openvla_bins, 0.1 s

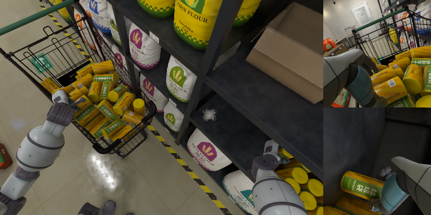R 637 234 862, 90 28 33, 10 -88 47, 50, tips 22 22 153, 30 93 154, 6 92 154. L -490 -28 917, -4 17 98, 72 69 -9, 77, tips 21 -9 153, 30 -105 154, 6 -107 154. Base. Camera 1675, 2 -46 -89

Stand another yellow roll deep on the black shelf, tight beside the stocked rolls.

132 130 130 128 128 128 75 128 128 128 128 128 128 128 128 128 128 127 134 127 126 130 141 128 131 128 128 131 128 128 126 128 128 128 128
